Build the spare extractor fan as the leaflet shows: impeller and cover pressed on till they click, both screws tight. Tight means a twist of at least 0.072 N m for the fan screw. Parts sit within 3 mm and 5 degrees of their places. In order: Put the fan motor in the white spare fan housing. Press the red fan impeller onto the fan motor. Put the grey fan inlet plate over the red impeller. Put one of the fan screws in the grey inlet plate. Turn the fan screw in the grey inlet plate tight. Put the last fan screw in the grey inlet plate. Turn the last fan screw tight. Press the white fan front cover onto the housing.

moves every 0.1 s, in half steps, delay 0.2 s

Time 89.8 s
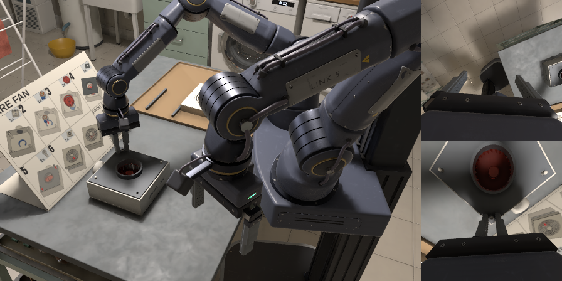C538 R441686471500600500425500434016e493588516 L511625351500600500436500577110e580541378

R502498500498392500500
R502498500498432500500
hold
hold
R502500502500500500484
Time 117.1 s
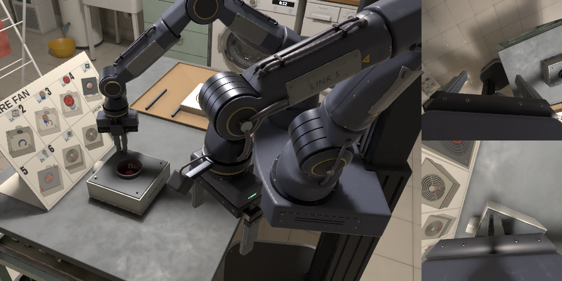C538 R441687472500600500600500504007e500577486 L511626351500600500436500577110e580541378

R502498502500516500500
R502498502500498500500
hold
hold
hold
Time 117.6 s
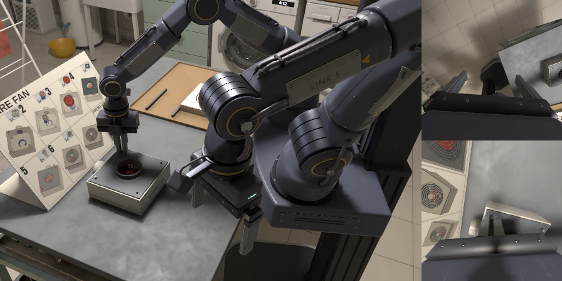C538 R442687472500600500600500499007e500577485 L511626351500600500436500577110e580541378

hold
R502498502500498500510
R502498502500500500509
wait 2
R502496502
R502482502
R504464504500498500514
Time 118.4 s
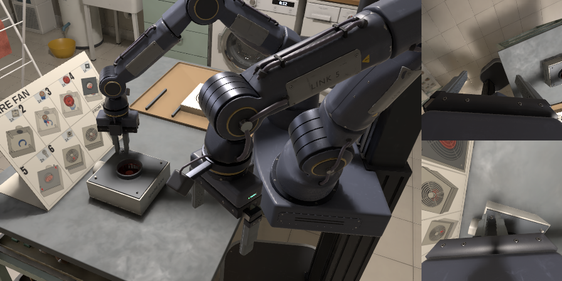C538 R442687472501600500600499499016e500577485 L511626351500600500436500577110e580541378

R516452518500494502500
R530452540500490502500
R545468567500486500500
R557488587500482498500
R567498599500478500500
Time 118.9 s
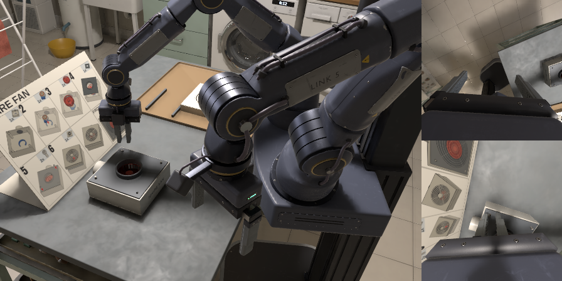C538 R444678475500600500600500503016e504570488 L511626351500600500436500577110e580541378

R567500597500478500500
R569500599500478500500
R569500597500478500500
R569500599500478500500
R569500599500478498500
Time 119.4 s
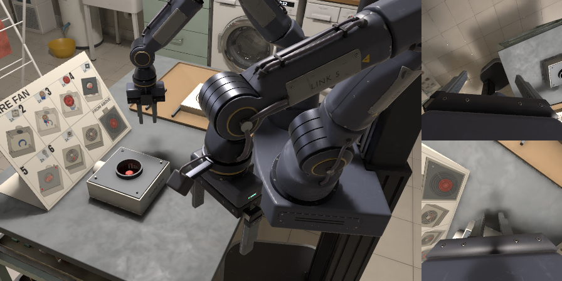C538 R460677499500600500598500521030e511559504 L511625351500600500436500577110e580541378

R567500599500478498500
R567500599500478500500
R567500597500478500500
R569500599500478500500
R567500597500478500500
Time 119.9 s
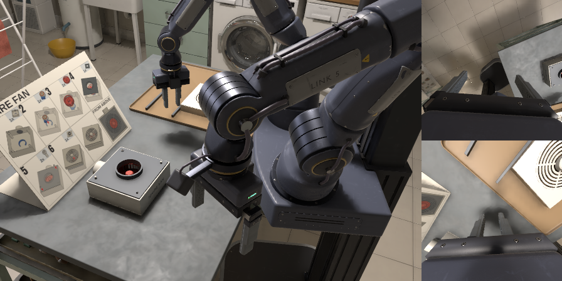C538 R478677527500600499591501542030e523553526 L511625352500600500436500577110e580541378

R567500595500478500500
R569500597502478500500
R567500597502478500500
R569500599500478500500
R569500599500476500500
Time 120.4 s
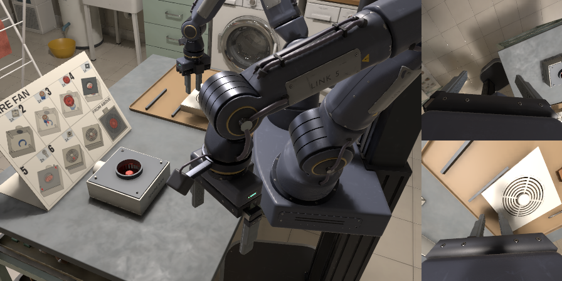C538 R495678552500600499581501559030e535552540 L511625352500600500436500577110e580541378

R567500597500476500500
R567500597502478500500
R565500595502478500500
R565502595500478500500
R565510595500478500500
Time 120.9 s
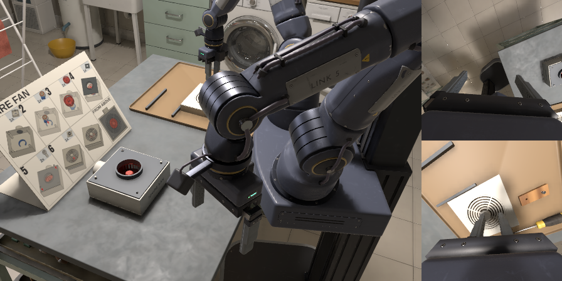C538 R512678577500600499567501574030e546554551 L511625352500600500436500577110e580541378

R567520595500476500500
R559532583500478500500
R551542573502480500500
R535538552502486500500
R524528532502490500500
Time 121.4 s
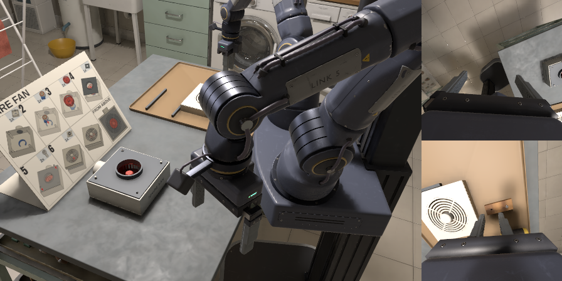C538 R526682598500600499553501585030e551560560 L511625352500600500436500577110e580541378

R512514514
hold
R500498498
hold
hold
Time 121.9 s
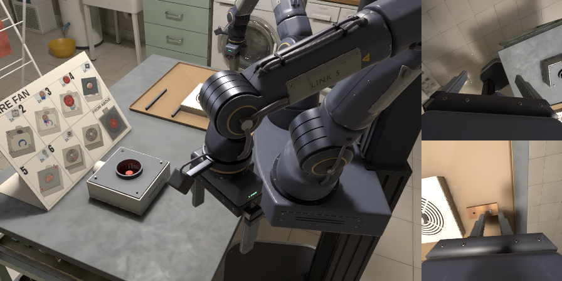C538 R532688607500600500546500589030e552566566 L511625352500600500436500577110e580541378

hold
R500498498
R500498496
hold
hold
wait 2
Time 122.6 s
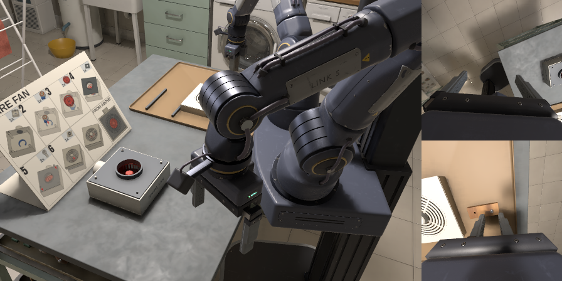C538 R532688606500600500546500589030e552566566 L511625352500600500436500577110e580541378

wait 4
R500510500500500500490
R500520500
R502528500
R502530498
R502524498
R500518498
R500510500
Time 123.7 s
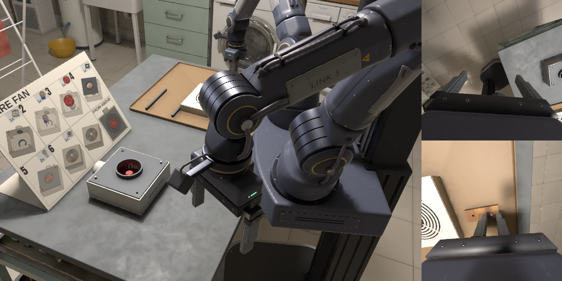C538 R532693606500600500546500589020e551569569 L511625352500600500436500577110e580541378

R500508498
R502506498
R502504500500500500480
hold
hold
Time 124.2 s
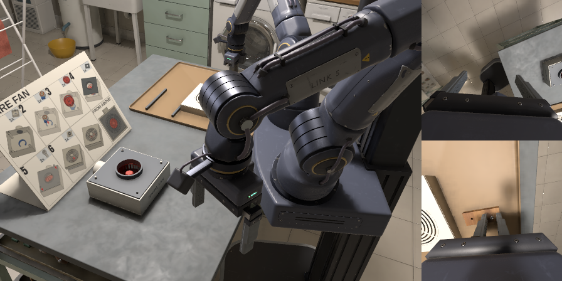C538 R531697606500600500546500589020e550572570 L511625352500600500436500577110e580541378

hold
hold
hold
R500496498
R500484498
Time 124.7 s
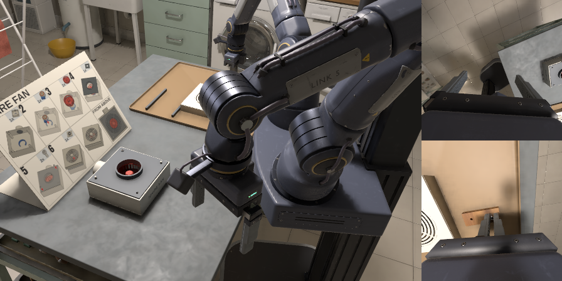C538 R531697606500600500546500589008e550572570 L511625352500600500436500577110e580541378

R502468498
R502448498
R500434496500498500500
R494426484500490500500
R484428468500480500500
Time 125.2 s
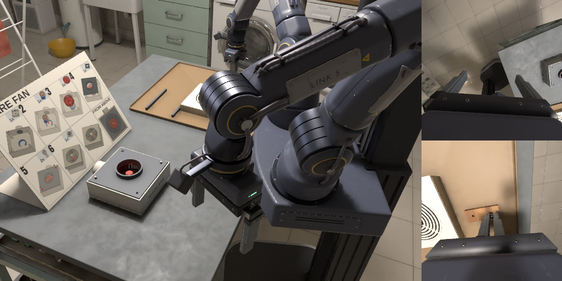C538 R531692606500600500546500589008e551568568 L511625352500600500436500577110e580541378

R469452442500462500500
R455478417500448500500
R449494403500440500500
R447496399500436500500
R445498397498434500500
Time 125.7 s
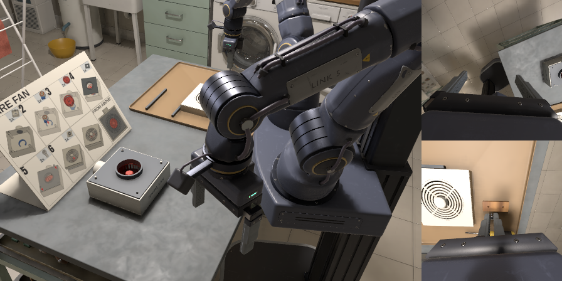C538 R524678593500600500518500598008e554556556 L511625352500600500436500577110e580541378

R445498399498436500500e488492484
R447498401500438500500e486494486
R449498401500436500500
R449498397500436500500
R451498399498438500500
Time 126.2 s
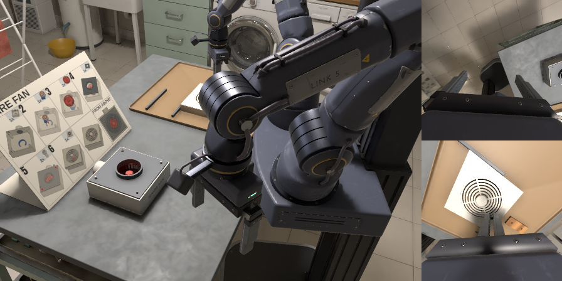C538 R512677570500600500466500594008e551553552 L511625352500600500436500577110e580541378

R449496397498436502500
R453496397498436502500
R455498395500436500500
R457498395500434500500
R457498393500434500500
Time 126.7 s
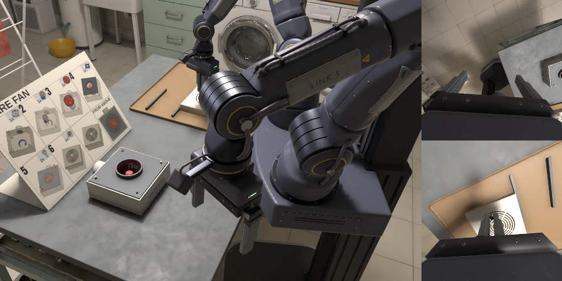C538 R497677541500600500417500556008e540554547 L511625352500600500436500577110e580541378

R461498396498436500500
R461498394498436502500
R463496396500438502500
R463496392500436502500
R467498392500436500500
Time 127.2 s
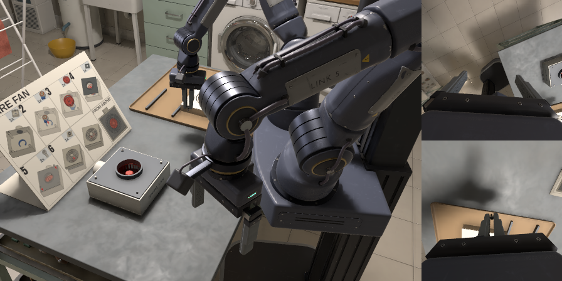C538 R488677516500600500400500507008e529557542 L511625352500600500436500577110e580541378

R467498392500436500500
R467496394500436500500
R469496394498438500500
R467498392498436500500
R467498392498436502500
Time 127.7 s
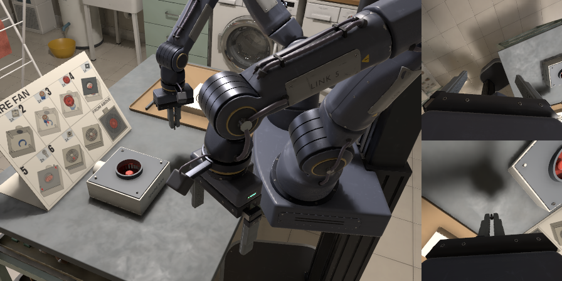C538 R479676488500600501413501452008e514563532 L511625352500600500436500577110e580541378

R469498394500436502500
R469496392500436502500
R469498394500436500500
R467500396498438500500e459554436
R467502396498438502500e463556432
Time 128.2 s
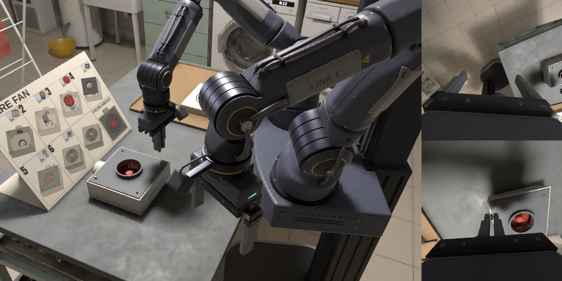C538 R469676457500600501459501409008e499576513 L511625351500600500436500577110e580541378

R467506402498440502500
R471510412500444502500
R477512434500458500500
R484508458498472502500
R492504482498486502500
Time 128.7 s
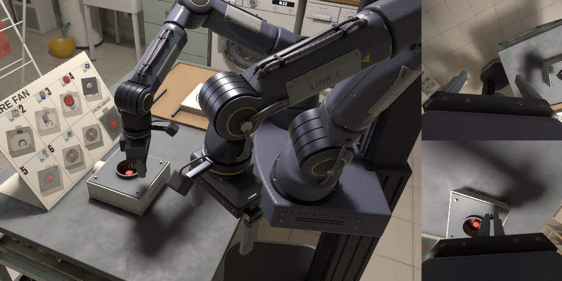C538 R461678432500600501510501400008e492589496 L511626351500600500436500577110e580541378

hold
hold
hold
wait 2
R502498504
hold
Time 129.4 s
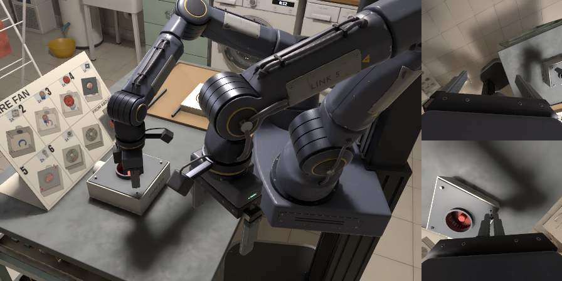C538 R459679428500600500518500402008e492591494 L511626351500600500436500577110e580541378

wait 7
R502500502
R502504502
R502508502498500498500
R502510502
R502510502
